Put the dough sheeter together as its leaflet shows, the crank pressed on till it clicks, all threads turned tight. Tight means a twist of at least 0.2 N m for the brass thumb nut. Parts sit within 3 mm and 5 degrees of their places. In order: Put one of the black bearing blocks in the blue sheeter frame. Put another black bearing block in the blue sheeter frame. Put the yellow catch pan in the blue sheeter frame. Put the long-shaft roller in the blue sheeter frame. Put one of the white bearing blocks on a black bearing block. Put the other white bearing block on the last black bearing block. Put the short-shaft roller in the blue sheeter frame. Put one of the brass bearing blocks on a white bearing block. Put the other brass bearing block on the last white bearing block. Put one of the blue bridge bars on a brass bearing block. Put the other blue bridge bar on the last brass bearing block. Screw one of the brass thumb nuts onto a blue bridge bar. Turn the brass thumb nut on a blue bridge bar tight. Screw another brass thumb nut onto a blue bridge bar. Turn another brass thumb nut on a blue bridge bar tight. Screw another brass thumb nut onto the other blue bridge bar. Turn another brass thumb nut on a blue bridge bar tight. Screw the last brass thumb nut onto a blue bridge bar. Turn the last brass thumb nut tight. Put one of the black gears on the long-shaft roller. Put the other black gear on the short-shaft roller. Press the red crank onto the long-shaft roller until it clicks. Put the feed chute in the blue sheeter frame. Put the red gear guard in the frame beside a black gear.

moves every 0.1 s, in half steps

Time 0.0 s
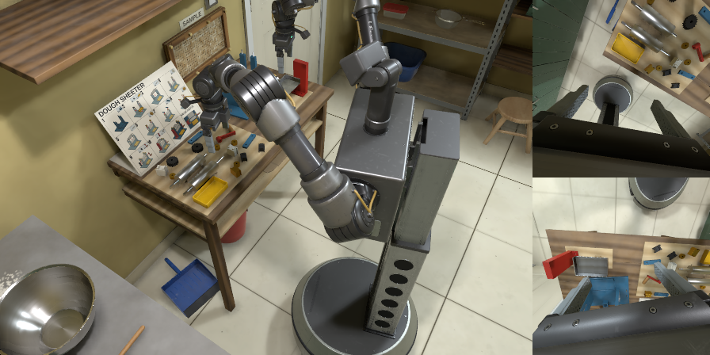C547 R507720603500600500470500405110e569642596 L450721499500600500530500595110e487637441

hold
B500500504
B500500514
B500500529
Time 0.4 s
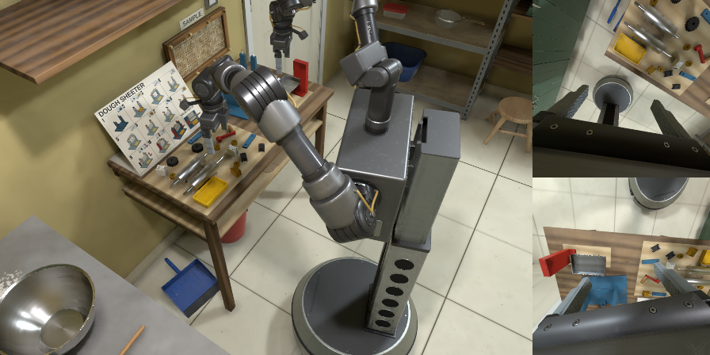C547 R503720601500600500472500404110e567642596 L449721496500600500528500596110e488637440

R496498496 L498500496 B500500543
B500500554
L497500494 B500500562
R500500497 B500500569
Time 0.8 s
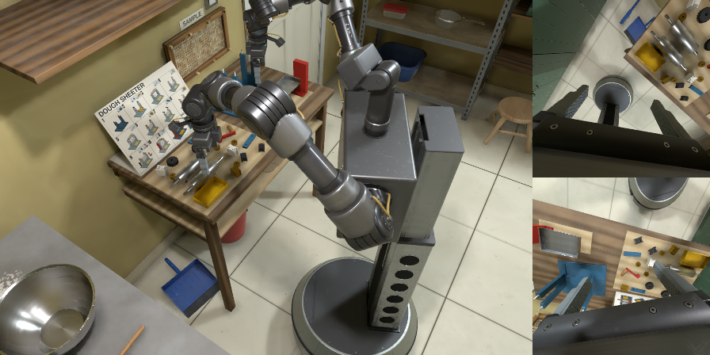C547 R479720586500600500490500401110e546641593 L445721473500600500511500599110e492637426

B500500571
L502500499 B500500572
B500500569
B500500565
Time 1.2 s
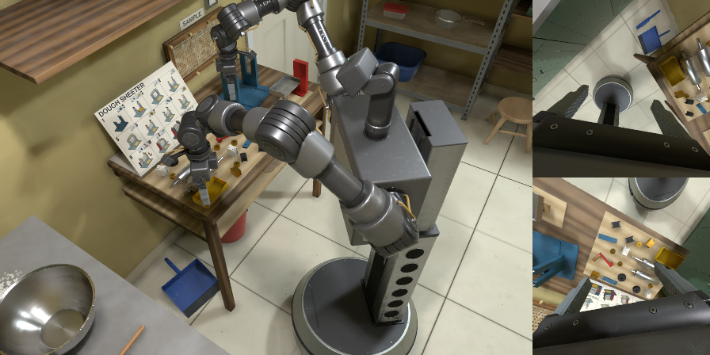C547 R455720562500600500511500401110e518642583 L445721444500600500489500599110e502637409

B500500556
B500500545
B500500533
R501500504 B500500520
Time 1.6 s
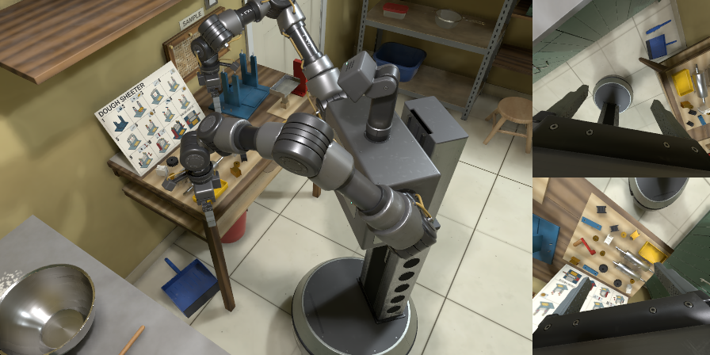C547 R443720546500600500524500403110e500641573 L448721427500600500476500597110e510637398

R501500504 L499500504 B499500508
R502500506 B497500507
L501498504 B492500515
B487500526
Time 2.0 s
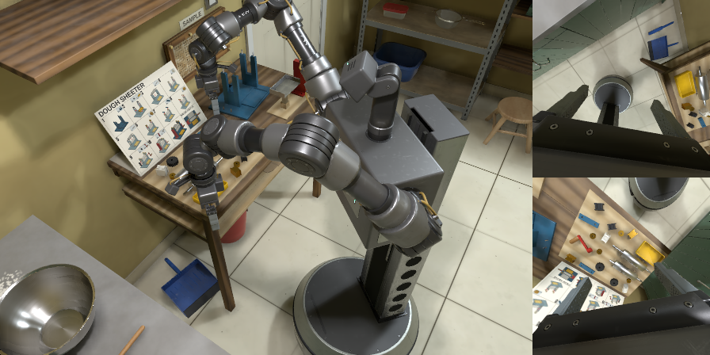C547 R442720542500600500527499404110e498642572 L451721424500600500473500596110e514637397

R505496494 L505498494 B483500535
R504496493 B479499544
B475499554
R500500498 B471498560
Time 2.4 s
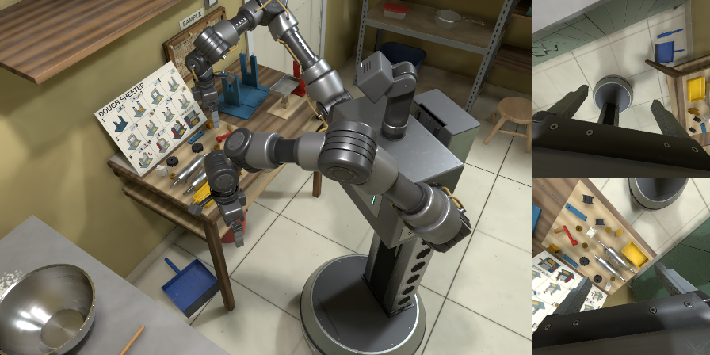C547 R441720524500600500541500409110e493642563 L468721409500600500459500591110e531637392

B469498565
L504498500 B466498569
R502498500 B464498574
B463497577
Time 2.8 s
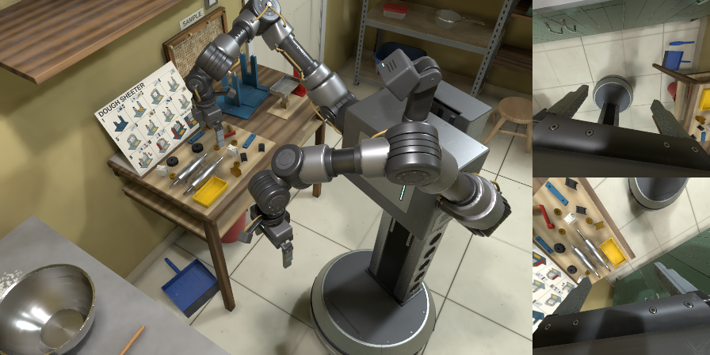C547 R445720498500600500560500420110e487642548 L496721392500600500440500580110e560637389

B462497581
B462497578
R500500500 B462497577
B463497576
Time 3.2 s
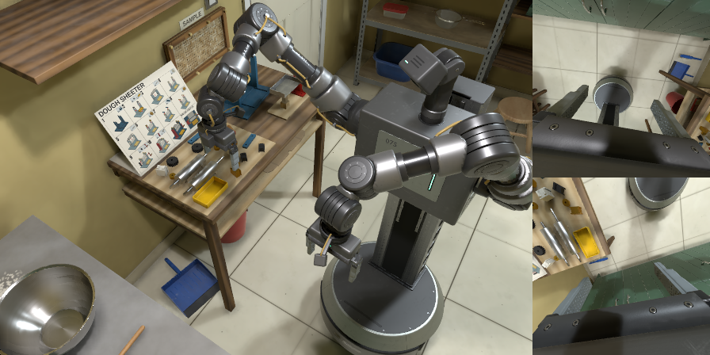C547 R455720471500600500578500437110e484641529 L532721380500600500422500563110e595637393

B465497573
B467498567
B468498563
B472498558
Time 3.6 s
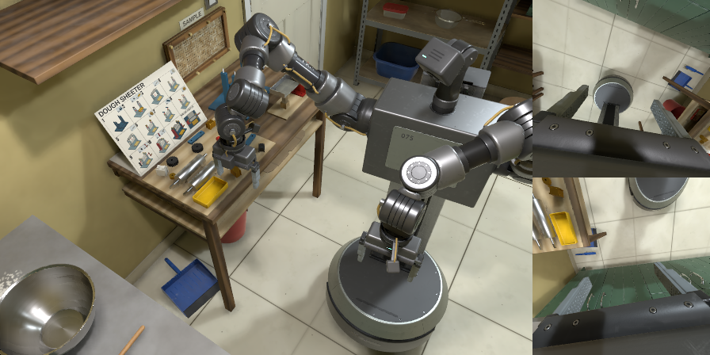C547 R469720451500600500589500454110e486641513 L563721378500600500411500546110e623637404

B476498552
R499500502 B480499541
L497502498 B483499533
B488499525
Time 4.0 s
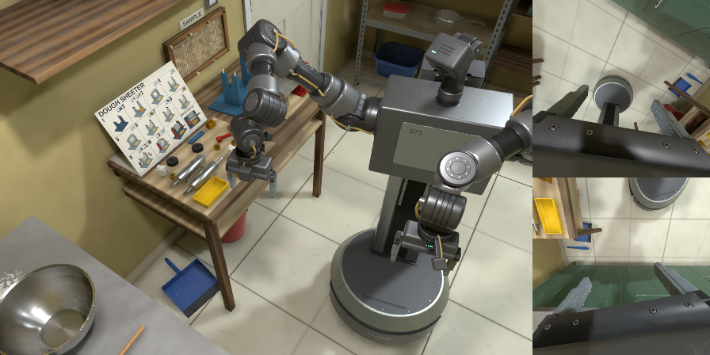C547 R479720441500600500594500465110e488641504 L581721379500600500406500535110e639637414

L496500502 B493499516
R499500502 B497499507
hold
hold
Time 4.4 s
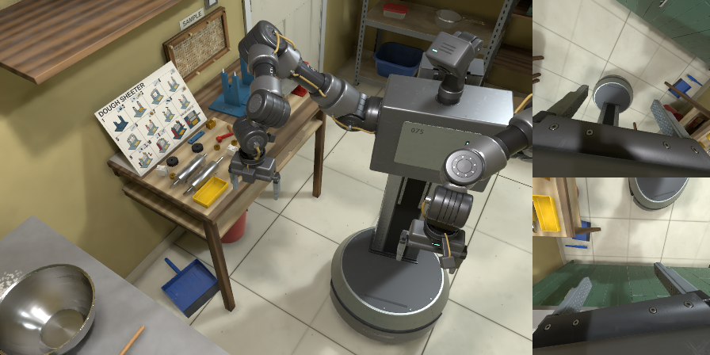C547 R481720440500600500594500467110e489642502 L583721380500600500406500533110e642637416

hold
hold
hold
R497512523504498498460 B500500500
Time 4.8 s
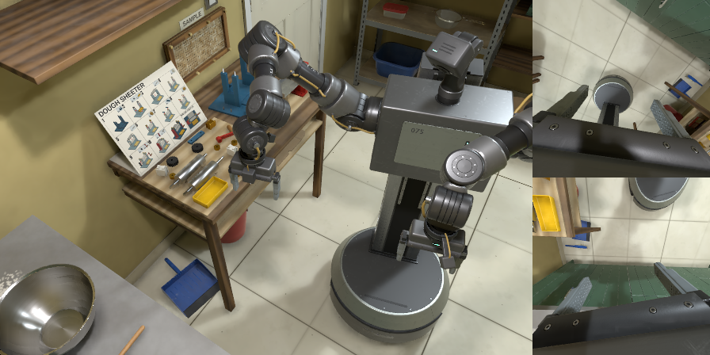C547 R481720440500600500595500467110e489642502 L583721380500600500406500533110e642637416

R492528551510494498460
R488542578515490494460e493506531
R484552598519488495460e495504535
R482556610522486495460e492506535
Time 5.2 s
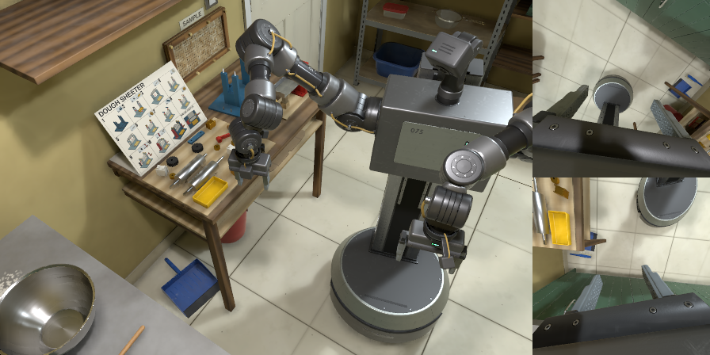C547 R478730457503599512597500474063e487643508 L583721380500600500406500533110e642637416

R483558613522486495465e496504530
R481558614525486495500
R481560614525486495500
R481558614524486496500e494508513
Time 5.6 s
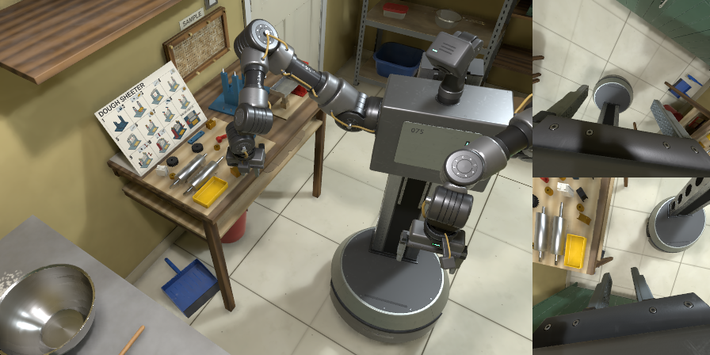C547 R474742481505596528599499484035e484646515 L583721380500600500406500533110e642637416

R480558616525486497500e496506507
R481556614524486499500e486518507
R480558613524486499500e480528509
R479558614524486499500e485520493
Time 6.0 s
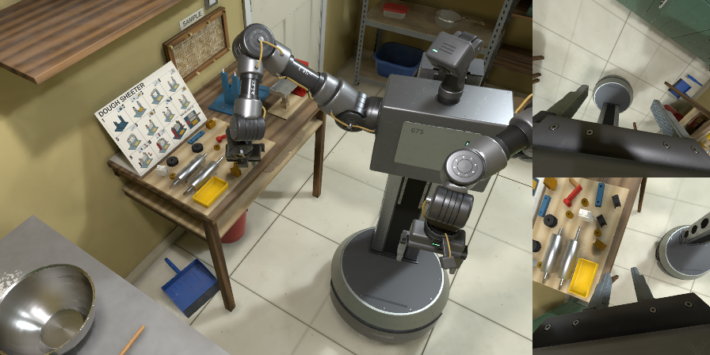C547 R470755505503589545600499494035e482650517 L583721380500600500406500533110e642637416

R477558613526486500500e482524488
R478556612524486502500e474536497
R480556613524484502500
R478556612524484502500
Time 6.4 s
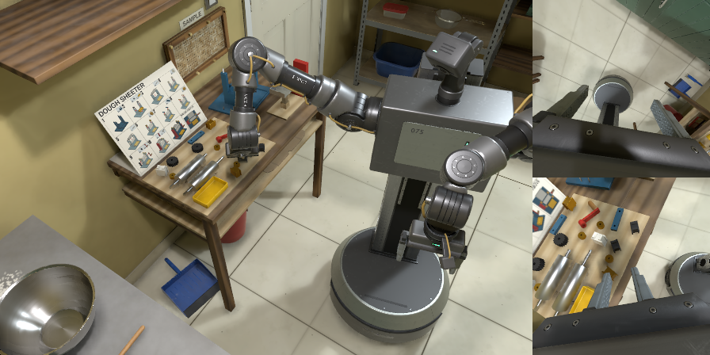C547 R465767529497580560600499505035e477657517 L583721380500600500406500533110e642637416

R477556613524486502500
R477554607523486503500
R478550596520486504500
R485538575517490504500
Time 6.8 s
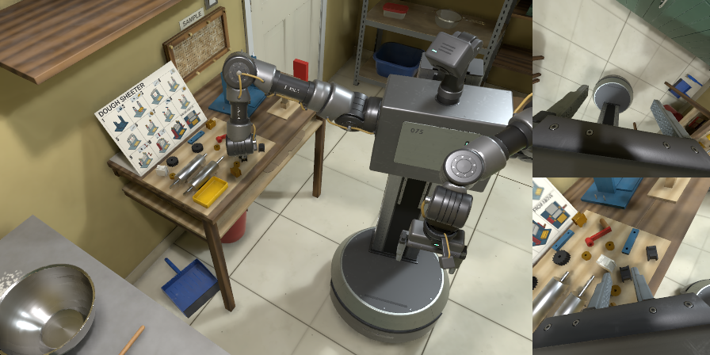C547 R461778551491570571599499514035e470670519 L583721380500600500406500533110e642637416

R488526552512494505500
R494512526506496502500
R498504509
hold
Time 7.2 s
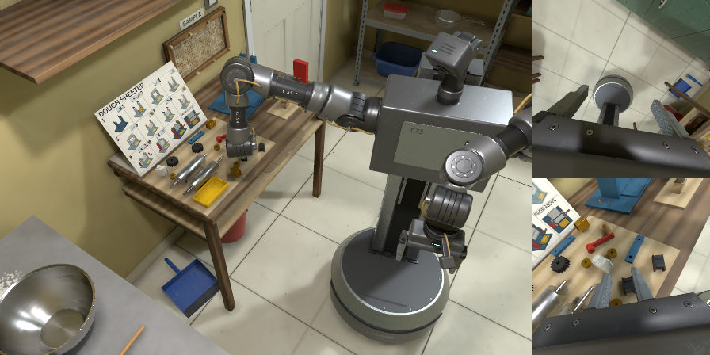C547 R460781556488567573599499516035e469675520 L583721380500600500406500533110e642637416

hold
hold
R505518497
R511538496
R511552496e483558504
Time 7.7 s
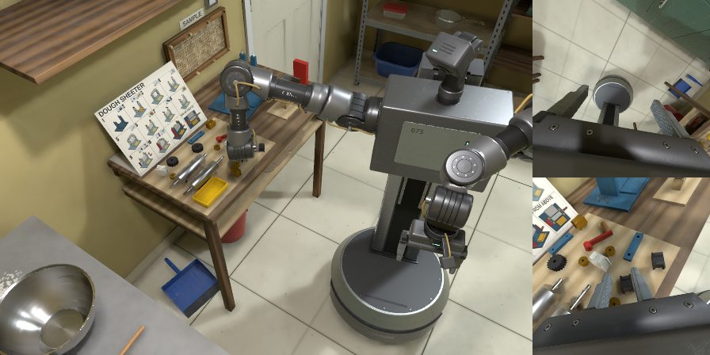C547 R461784555488567573599500516035e467680521 L583721380500600500406500533110e642637416

R504552498e486556499
R501550498e488550493
R501544498499498502500e492544501
R500524500e496528505
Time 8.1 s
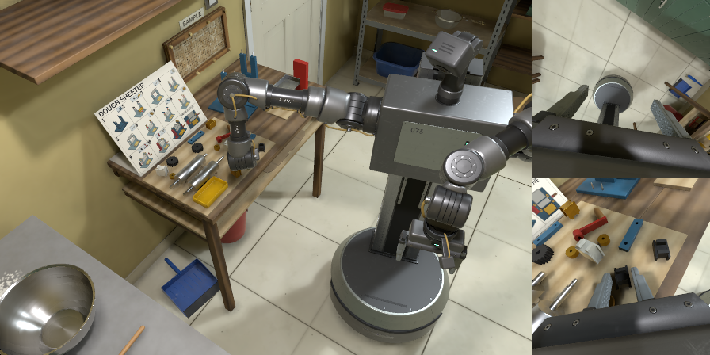C547 R461795555488567573599500517035e465690521 L583721380500600500406500533110e642637416

Re499510504
R500500500500500500500
R501500498500500500465
hold
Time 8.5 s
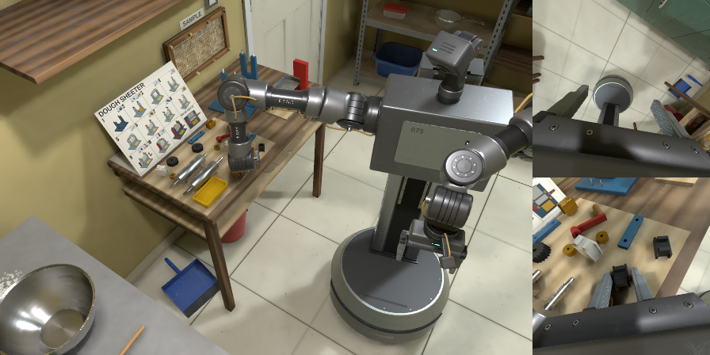C547 R461796555487567573599500517035e464692522 L583721380500600500406500533110e642636416

hold
hold
hold
hold
R500476500
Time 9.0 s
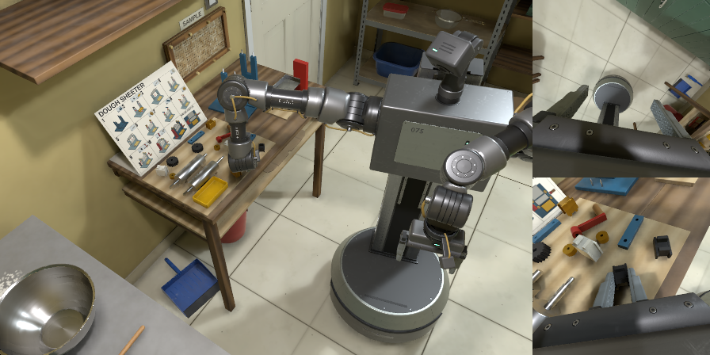C547 R461796555487567573599500517024e464692522 L583721380500600500406500533110e642636416

R501452498
R505432491
R511422483
R518416466
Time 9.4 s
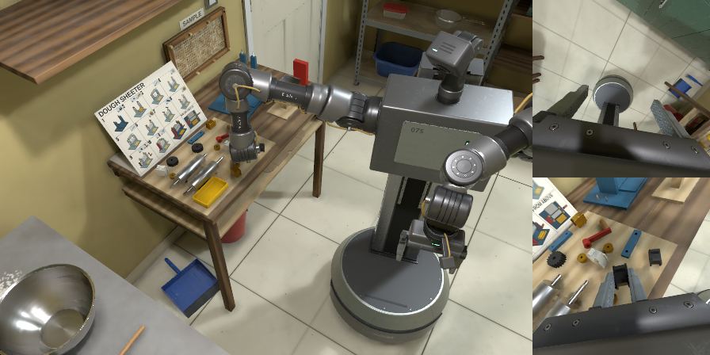C547 R462781552487567573598501517024e467678517 L583721380500600500406500533110e642636416

R525416451
R525408451e539412462
R519398464
R505390494
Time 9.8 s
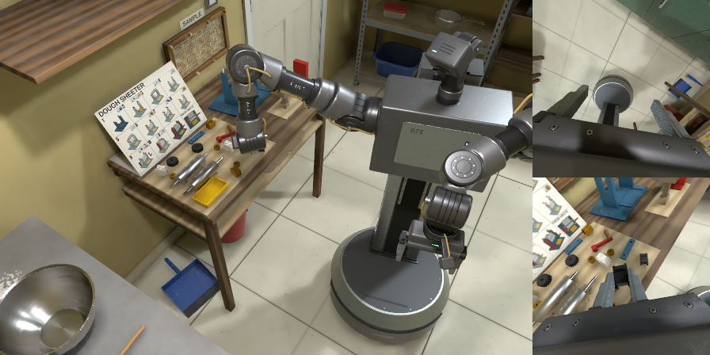C547 R467761544487567573598500518024e475659510 L583721380500600500406500533110e642637416

R489388522
R480400543
R476414548
R480434540
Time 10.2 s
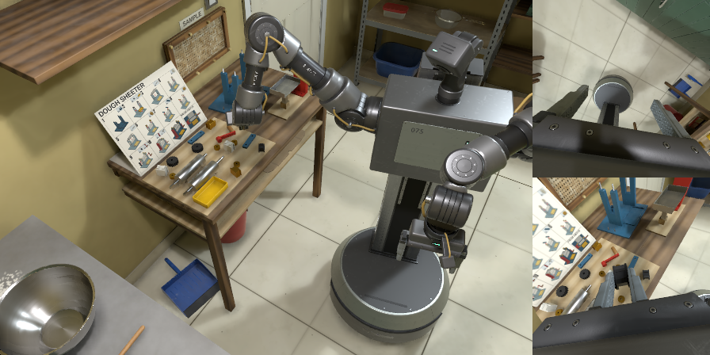C547 R463741552487567573599500517024e490641519 L583721380500600500406500533110e642637416

R484454529
R493476515
hold
R499498502
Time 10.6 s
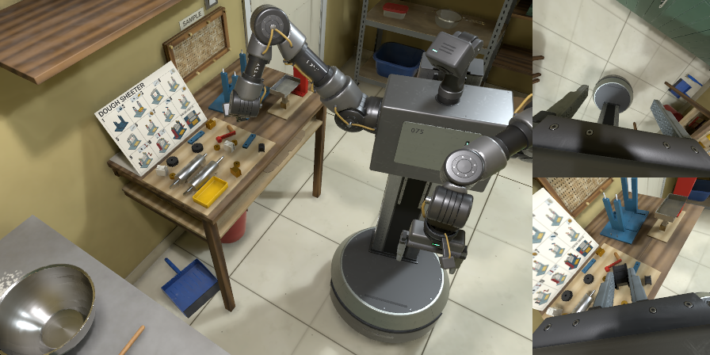C547 R461737555487567573599500517024e494637522 L583721380500600500406500533110e642637416

hold
hold
R501500498 B497500498
B488500492
